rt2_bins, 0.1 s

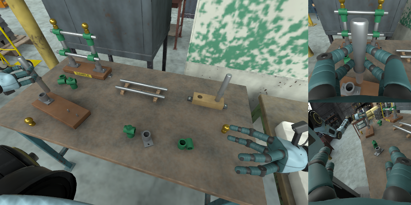R 365 -103 246, -12 98 -15, 90 5 -44, 112, tips 19 -66 131, 19 66 131, -19 66 131, -19 -66 131. L 387 741 224, 97 14 -21, 14 -99 1, 17, tips 19 16 129, 19 -17 130, -19 -16 130, -19 16 130. Base. Camera 124 33 609, 61 26 -75, 40 -92 0

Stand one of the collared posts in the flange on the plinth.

0 128 128 128 128 128 128 0 128 128 128 128 128 128 128 128 128 128 128 128 127 133 126 128 128 129 249 128 128 128 128 128 128 128 128 128 128 128 128 128 128 128
